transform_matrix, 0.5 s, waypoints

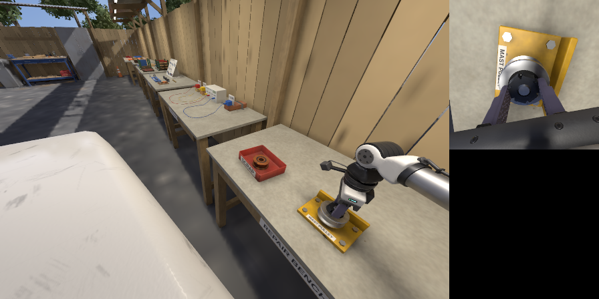R 698 -10 88, 1 0 -100, 99 13 0, 44. Base. Camera 233 60 537, 58 56 -59, 69 -72 0
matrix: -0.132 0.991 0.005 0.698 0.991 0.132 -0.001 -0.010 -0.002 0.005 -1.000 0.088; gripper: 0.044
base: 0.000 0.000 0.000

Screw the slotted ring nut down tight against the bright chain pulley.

matrix: 0.204 0.979 -0.001 0.697 0.979 -0.204 -0.007 -0.010 -0.007 0.000 -1.000 0.088; gripper: 0.058
